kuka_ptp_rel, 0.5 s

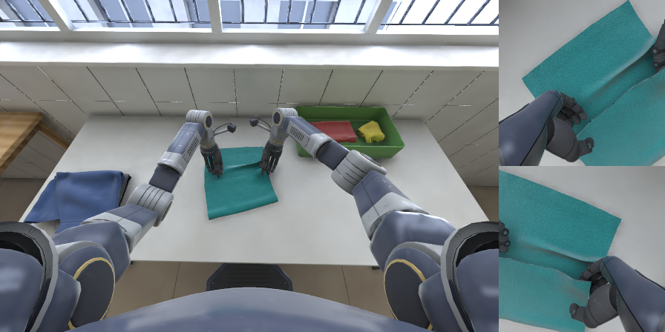R joints 9 58 -68 36 72 -86 35, 491 -55 826, -79 27 -55, 57 -2 -82, 33, tips 15 23 124, 21 70 125, 4 73 126, -12 70 122, -27 72 109. L joints 11 43 -35 52 31 -99 24, 483 125 825, -74 -15 -66, -66 -4 75, 31, tips 15 -24 124, 21 -70 125, 4 -70 125, -12 -70 121, -27 -73 109. Torso joints 641. Base. Head 0 58. Camera 105 0 1487, 53 0 -85, 0 -100 0

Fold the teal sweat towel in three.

R: PTP_REL {A1 2.13, A2 2.83, A3 -5.11, A4 8.14, A5 -5.19, A6 7.26, A7 0.20}
R: GRIP(31.7)
R: SET_middle({middle_x 0.0, middle_y -2.9, middle_z -0.7})
L: PTP_REL {A1 3.10, A2 -0.65, A3 -1.57, A4 6.76, A5 -4.39, A6 6.21, A7 -3.29}
